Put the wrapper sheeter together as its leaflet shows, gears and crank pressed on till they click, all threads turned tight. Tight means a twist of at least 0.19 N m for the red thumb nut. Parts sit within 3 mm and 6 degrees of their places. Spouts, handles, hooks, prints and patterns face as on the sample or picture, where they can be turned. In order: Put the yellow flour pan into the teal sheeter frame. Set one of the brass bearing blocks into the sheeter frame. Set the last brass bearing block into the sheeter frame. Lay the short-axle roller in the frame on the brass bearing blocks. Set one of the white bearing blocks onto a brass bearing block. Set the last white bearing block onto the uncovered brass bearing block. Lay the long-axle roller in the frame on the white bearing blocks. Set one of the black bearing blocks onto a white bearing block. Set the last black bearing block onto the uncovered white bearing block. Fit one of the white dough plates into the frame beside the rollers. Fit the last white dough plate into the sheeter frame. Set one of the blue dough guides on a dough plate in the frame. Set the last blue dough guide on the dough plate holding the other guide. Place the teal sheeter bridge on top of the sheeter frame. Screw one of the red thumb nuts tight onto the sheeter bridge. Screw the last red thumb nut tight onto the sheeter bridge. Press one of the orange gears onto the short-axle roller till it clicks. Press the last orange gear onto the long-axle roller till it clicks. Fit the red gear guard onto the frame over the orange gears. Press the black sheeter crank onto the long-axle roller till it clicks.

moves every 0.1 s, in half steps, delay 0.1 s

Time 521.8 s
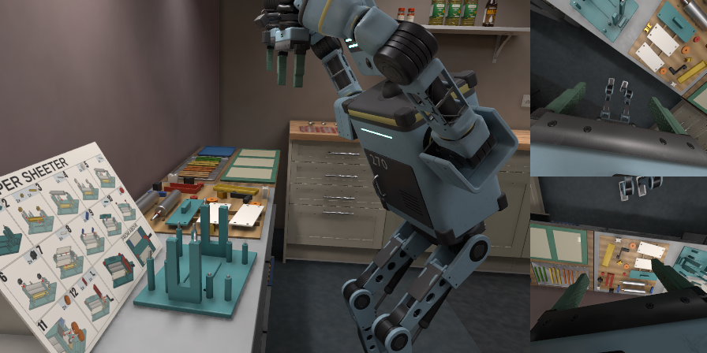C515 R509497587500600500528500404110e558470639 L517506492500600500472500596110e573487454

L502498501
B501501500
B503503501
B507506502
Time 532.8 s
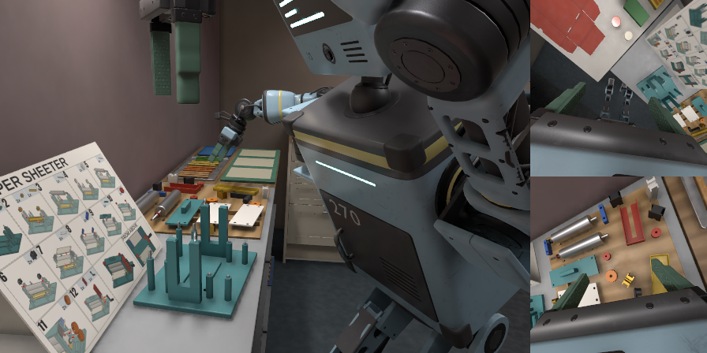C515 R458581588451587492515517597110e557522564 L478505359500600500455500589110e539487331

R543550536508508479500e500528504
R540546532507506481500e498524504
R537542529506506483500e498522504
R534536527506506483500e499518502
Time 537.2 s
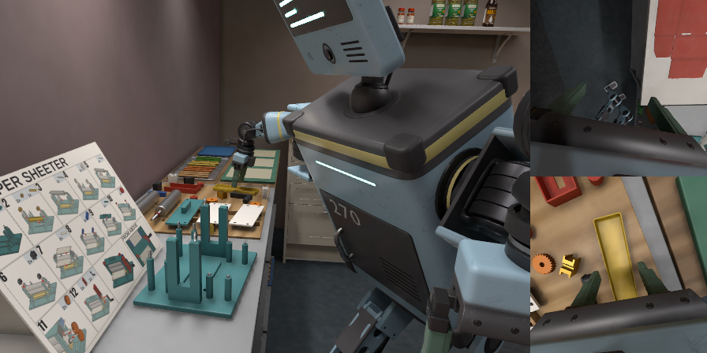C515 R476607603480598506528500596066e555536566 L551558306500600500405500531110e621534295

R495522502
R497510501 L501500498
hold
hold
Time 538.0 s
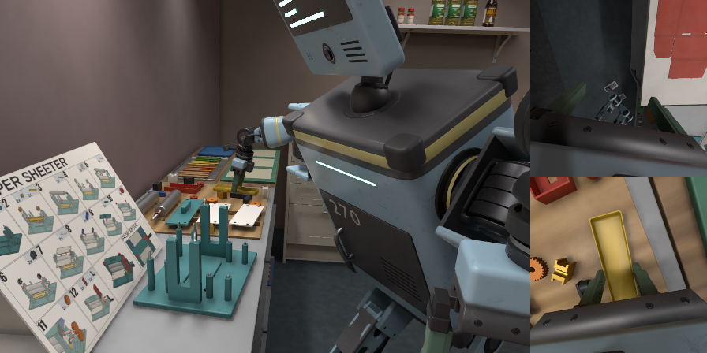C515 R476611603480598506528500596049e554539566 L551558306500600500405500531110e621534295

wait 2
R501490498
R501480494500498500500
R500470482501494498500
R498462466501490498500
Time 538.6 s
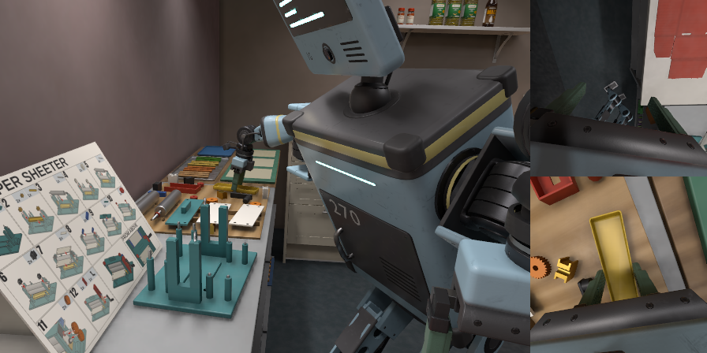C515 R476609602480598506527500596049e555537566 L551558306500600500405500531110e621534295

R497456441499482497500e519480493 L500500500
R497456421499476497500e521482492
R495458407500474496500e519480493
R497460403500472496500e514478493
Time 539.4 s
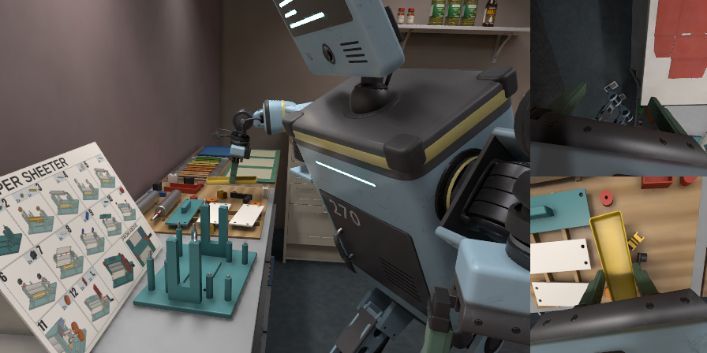C515 R474591566484599500491499600049e560528564 L551558306500600500405500531110e621535295

R495462398499470497500e485490504
R495462398499470497500e477492507
R494462400499470497500e469494510
R496462401498470499500e463494509
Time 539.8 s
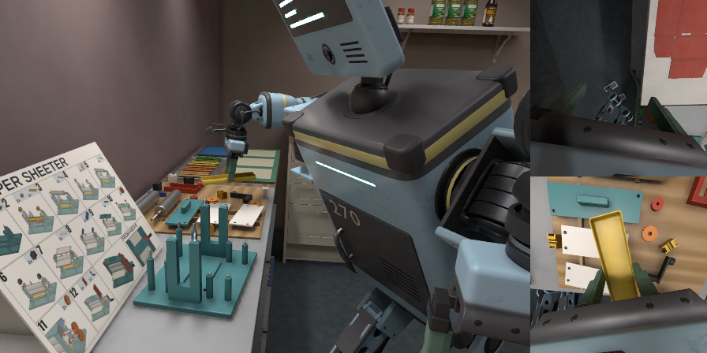C515 R473582544486599497469499595049e555526565 L551558306500600500405500531110e621535295

R496462401496470498500e451496510
R495462403496472498500e439498511
R493462402498472499500e426500512
R494464400498470499500e414502508
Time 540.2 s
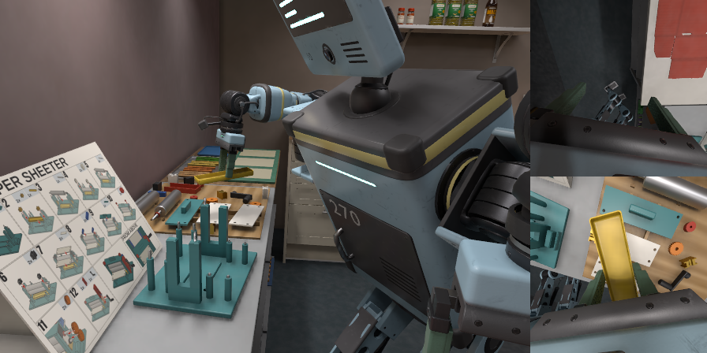C515 R472575525488599493451500587049e547525567 L551558306500600500405500531110e621534295

R491464403498470499500e401506504
R486466407498470499500e386512497
R469474415497470501500e375518488
R455482421497472501500
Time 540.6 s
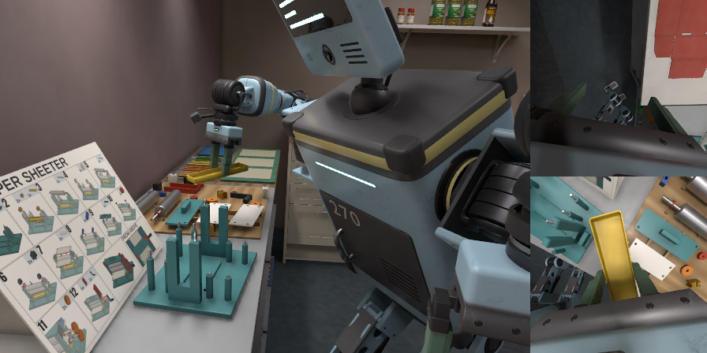C515 R470567504490599490433501574049e525527567 L551558306500600500405500531110e620535295

R450488428497472501500
R453494427497472501500
R472498418497472501500
R494500411496472503500
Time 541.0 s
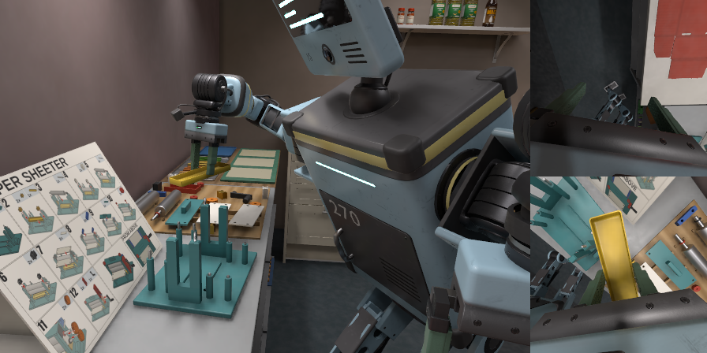C515 R461564487492599486419501558049e498533561 L551558306500600500405500531110e620535295

R513498402496470503500
R523498396496470503500e402526421
R527498396496470503500e409520411
R528500398496472503500
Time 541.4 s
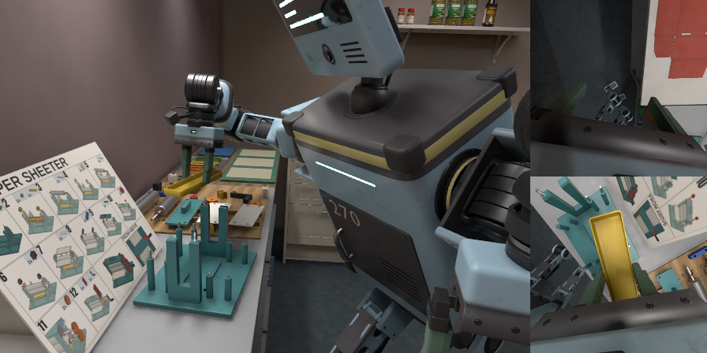C515 R462564466494598483408501539049e476540546 L551558306500600500405500531110e621535295

R525510410496476503500
R520522425497478501500
R512534451497484501500
R507540472497492501500
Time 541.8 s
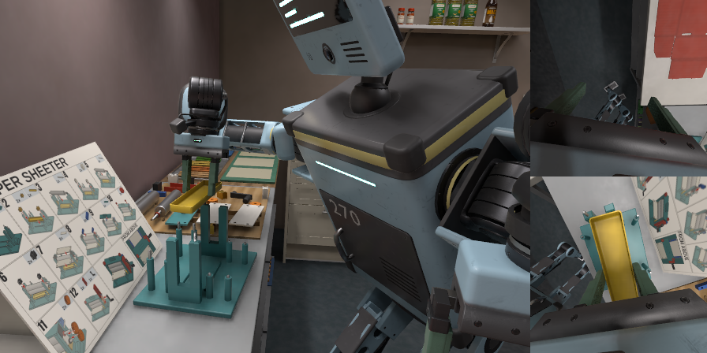C515 R468567445496598480402500519049e460546525 L551558306500600500405500531110e621534295

R503536488
R502524496
R500512500
hold
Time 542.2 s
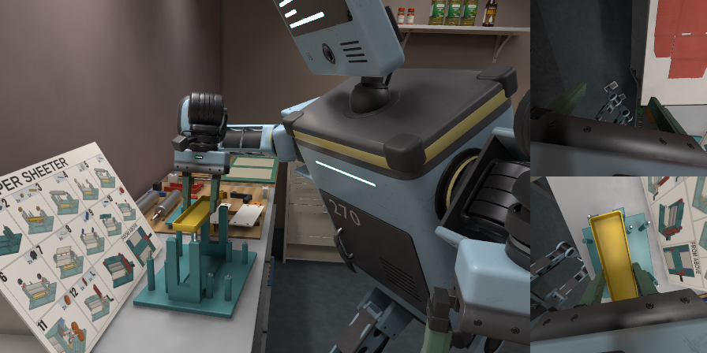C515 R469573442496598479401500517049e460549525 L551558306500600500405500531110e621534295

hold
R502500501
hold
R502504501
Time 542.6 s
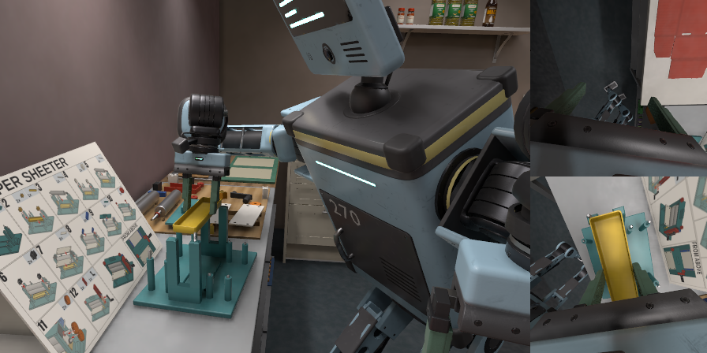C515 R469573443496598479401500517049e460549525 L551558306500600500405500531110e621534295

R501506503
R501508503
R502512501
R502518501500498500500
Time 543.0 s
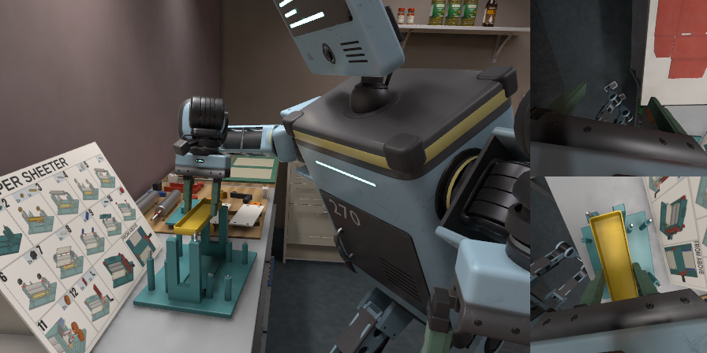C515 R469575443496598479401500517049e461549526 L551558306500600500405500531110e621534295

R500526500
R500540500
R500552500
R500558500
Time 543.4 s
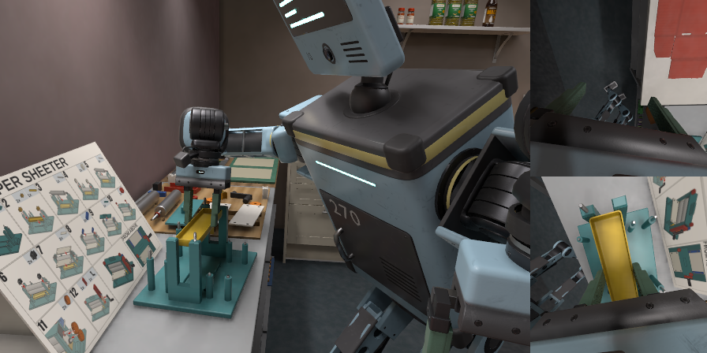C515 R469582443496598479401500516049e462552527 L551558306500600500405500531110e621534295

R500560500
R502560501
R500560500e512516512
R500560500
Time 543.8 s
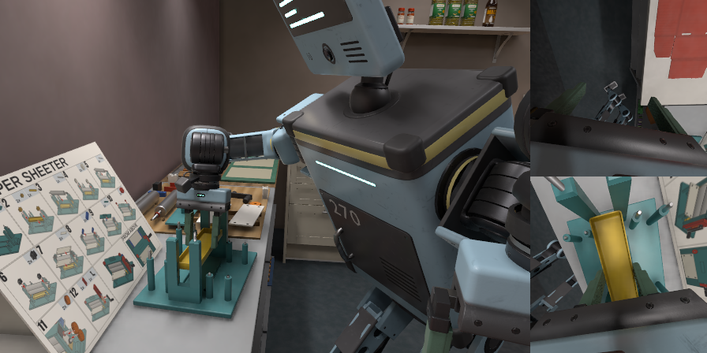C515 R469596443497598479401500516049e465557530 L551558306500600500405500531110e621534295

R500560500
R500552500
R500540500
R500524500
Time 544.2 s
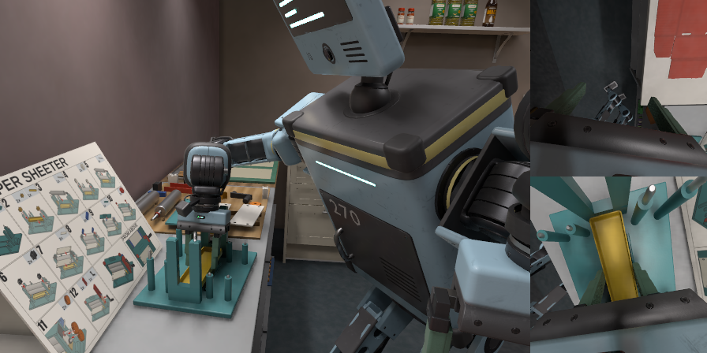C515 R469609443496598479401500516049e468562531 L551558306500600500405500531110e621534295

R500510500
R500504500
R500502500
hold
hold
R500500500
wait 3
R500500500500500500506
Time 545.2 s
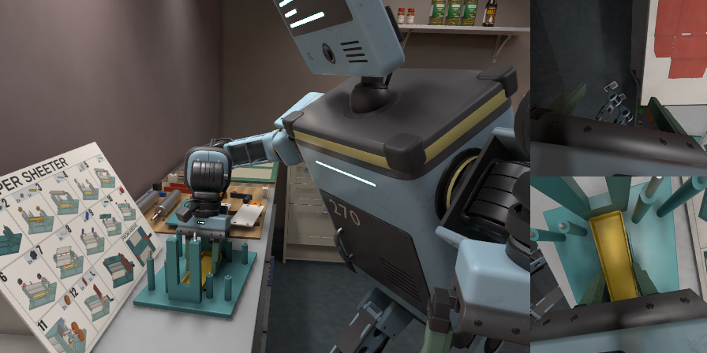C515 R469610443496598479401500516049e468563532 L551558306500600500405500531110e621534295

hold
hold
hold
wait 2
R500490500
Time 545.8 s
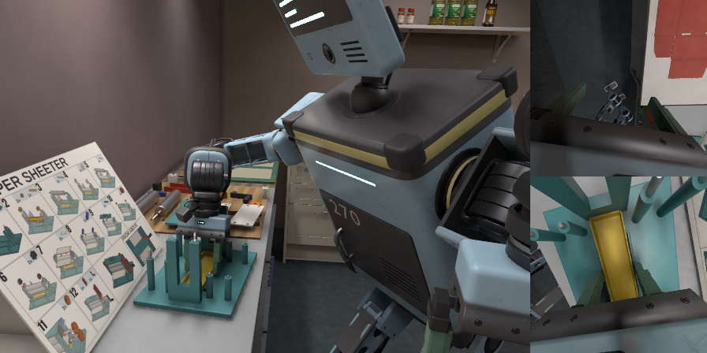C515 R469610443496598479401500516055e468563532 L551558306500600500405500531110e621534295

R500476500
R500454500
R500434500
R500416500
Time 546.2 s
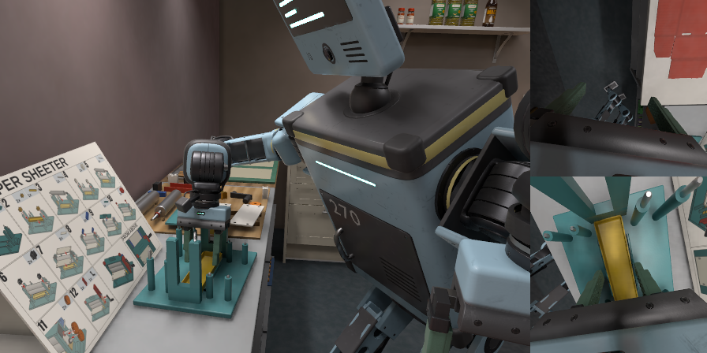C515 R469602443496598479401500516055e467561531 L551558306500600500405500531110e621534295

R500408500
R500404500
R500406500
R500414500e482458483
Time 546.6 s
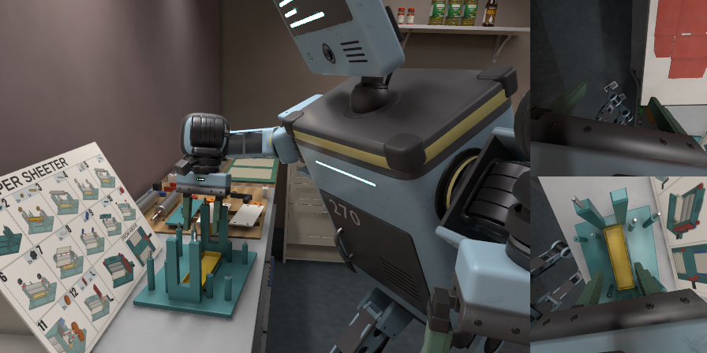C515 R469582443496598479401500516055e463554528 L551558306500600500405500531110e621534295

R500428500e484466486
R500448500e489478486
R498470499
R498486499
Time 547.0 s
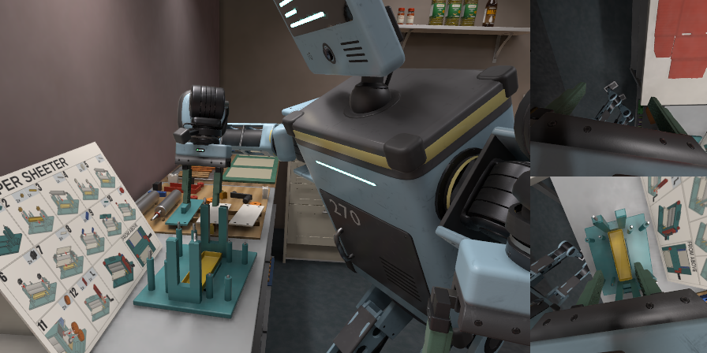C515 R469568443496598479401500516055e459546524 L551558306500600500405500531110e621534295

hold
hold
hold
B499498498
B496493492
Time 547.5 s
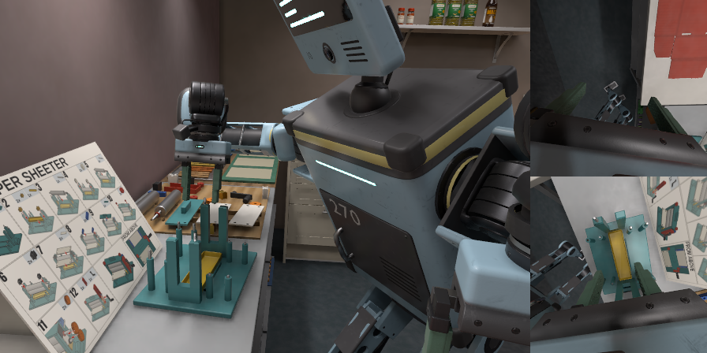C515 R469567443496598479401500516055e459546524 L551558306500600500405500532110e620534296

B493486483
B489478474
B486472468
B484470464
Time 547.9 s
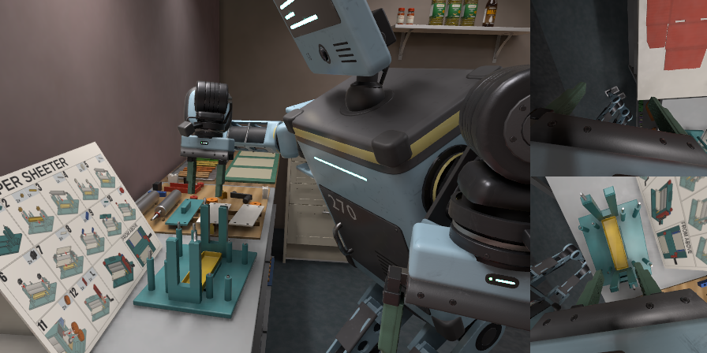C515 R470567461495598480403500523055e466546542 L542558318500600500408500538110e610534302

B483469462
B484470463
B486473468
B488477473
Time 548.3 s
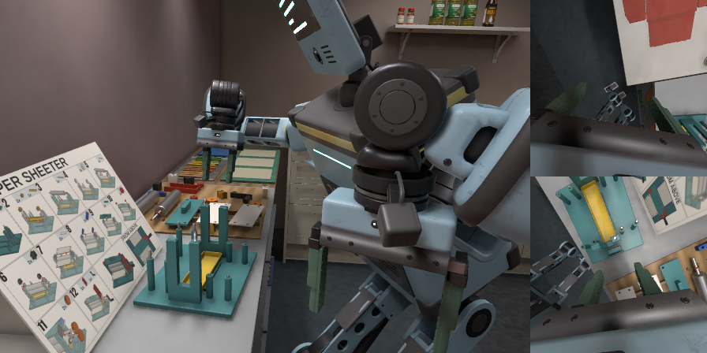C515 R473567485493598480405500532055e476546563 L531558335500600500412500547110e599534311

B492484481
B496492490
R500500496
hold
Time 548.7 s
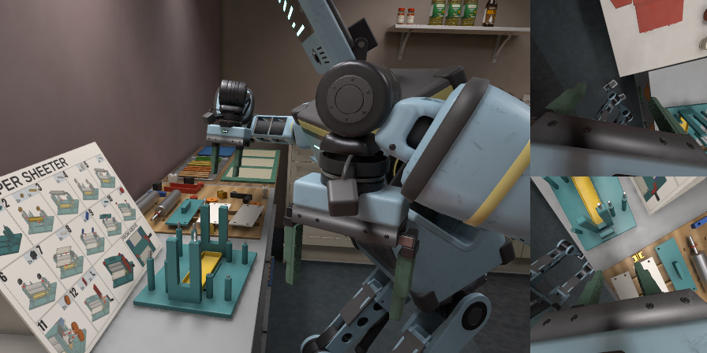C515 R476567496492598480407500537055e484546577 L526558345500600499414500551110e591534319

hold
hold
hold
hold
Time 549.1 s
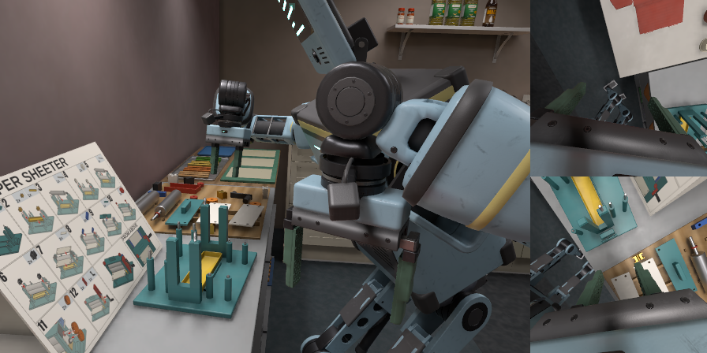C515 R476567496492598480407500537055e484546577 L526558344500600500414500551110e592534319

hold
R499504502500504500500
R498508504501508498471
R496516505502516496500
R493524506503524495500
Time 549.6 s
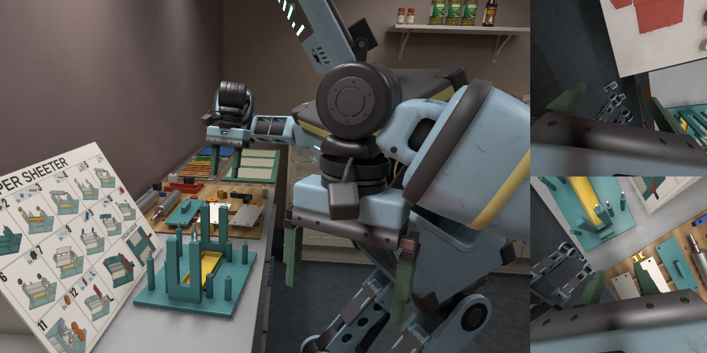C515 R475568496492598481409501541045e484547577 L526558344500600500414500551110e592534319

R490532506503530493500
R489536508503534493500
R489536510503536493500
R489536510503536493500
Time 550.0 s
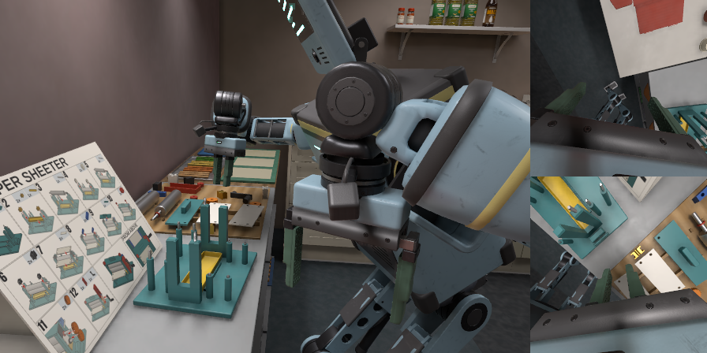C515 R473576498493599485421504561026e485549578 L526558344500600500414500551110e592534319

R489536508503538493500
R489536508503538493500
R491538509503536493500
R489538508504536495500
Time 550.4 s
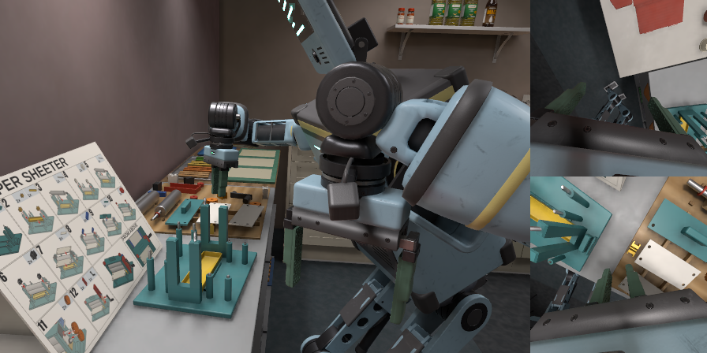C515 R471585500496599490444506583026e487553579 L526558344500600500414500551110e592534319

R489536508504536495500
R489536508504536495500
R489536510504538495500
R489536510504538495500
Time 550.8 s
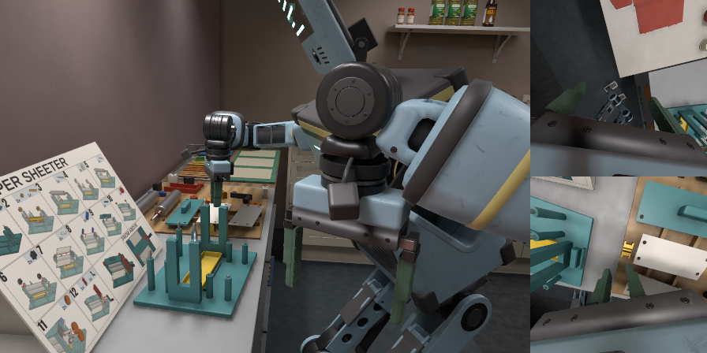C515 R468593502497600494470505595026e487556579 L526558344500600500414500551110e592534319

R491536509506536496500
R491536509505536498500
R489534508505532498500e502506501
R492528507504528497500
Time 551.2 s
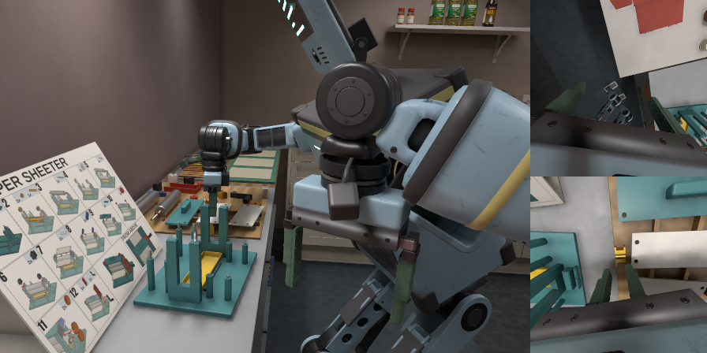C515 R466600504499600498493502600026e488558578 L526558344500600500414500551110e592534319

R494520504503522499500
R496512503503512499500
R499506502501506498500
R500502500500502500500
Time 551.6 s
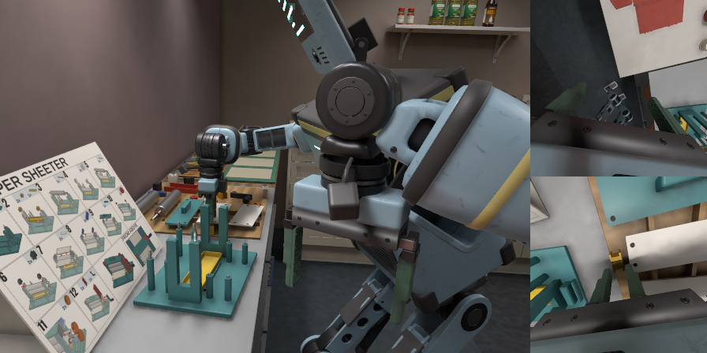C515 R465604505500600500507500600026e488559578 L526558344500600500414500551110e592534319

hold
hold
R498504499
R499510497
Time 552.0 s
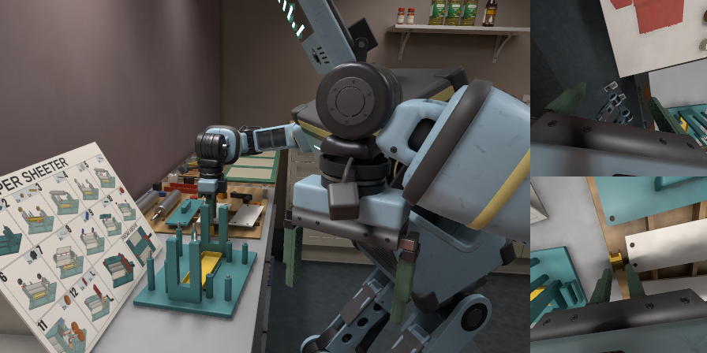C515 R465604505500600500508500600026e488559578 L526558344500600500414500551110e592534319

R499516497
R499520497
R500518500
R500512500
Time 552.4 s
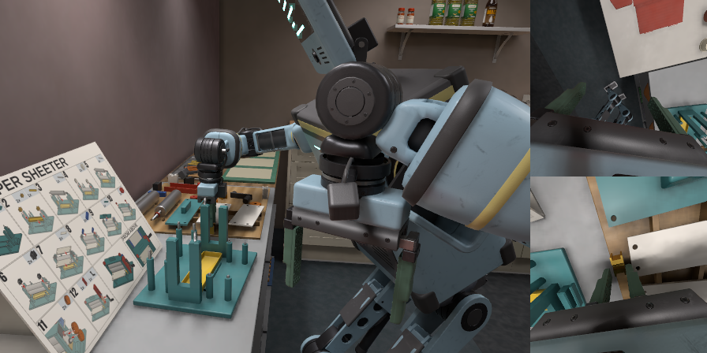C515 R465608504500600500507500600026e488561578 L526558344500600500414500551110e592534319

R500506500
hold
hold
R500500500498498499488
hold
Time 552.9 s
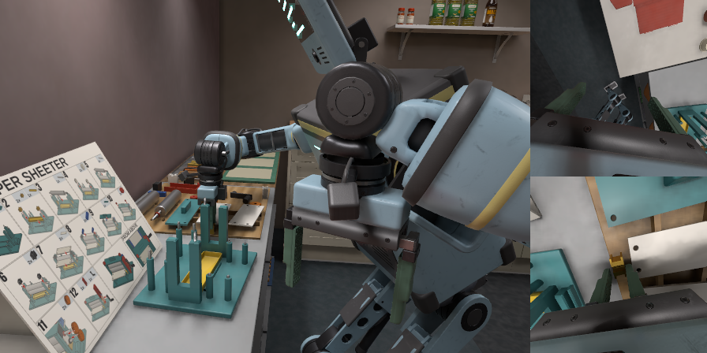C515 R465609504500600500507500600026e488561578 L526558344500600500414500551110e592534319

R500500500500500500500
hold
hold
R500500500500500500492
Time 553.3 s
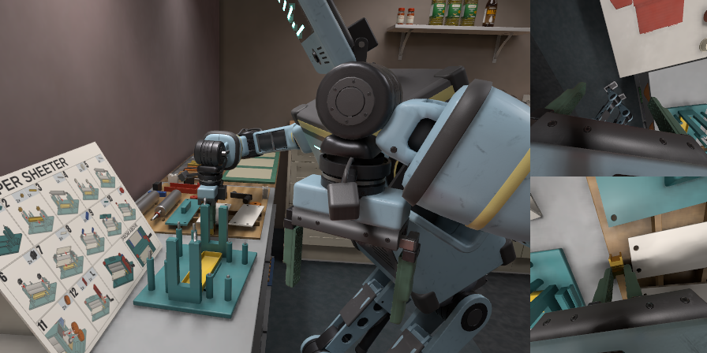C515 R465609504500600500507500600020e489561578 L526558344500600500414500551110e592534319

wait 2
R500492500
R500480500
R501462494
R503446488500502500500
R506430478e474472481
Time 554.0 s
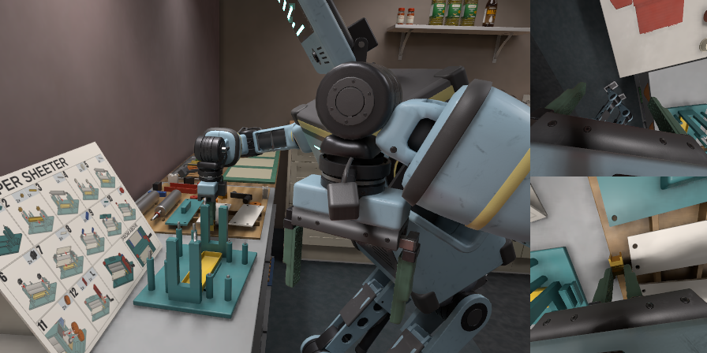C515 R465604504500600500507500600020e488560577 L526558344500600500414500551110e592534319

R507418470500502500500e465452475
R509410467500504500500e463432471
R511408463500504500500e464418468
R509410462501504498500e468414465
